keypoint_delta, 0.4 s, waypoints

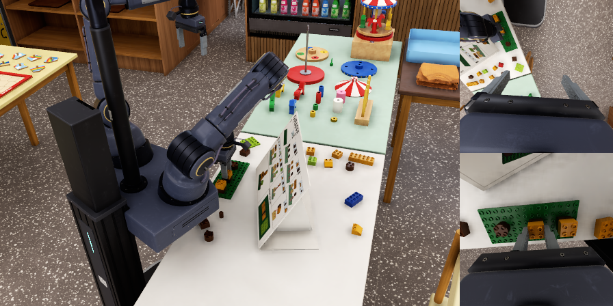R -62 1073 1375, 0 100 0, -34 0 -94, 31. L -167 662 1595, 0 100 0, -72 0 69, 110. Base. Camera 1118, -3 58 81, 100 5 0

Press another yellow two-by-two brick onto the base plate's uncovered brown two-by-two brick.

R500497501503501509496501489 L499499501500501501499501501 B500500501
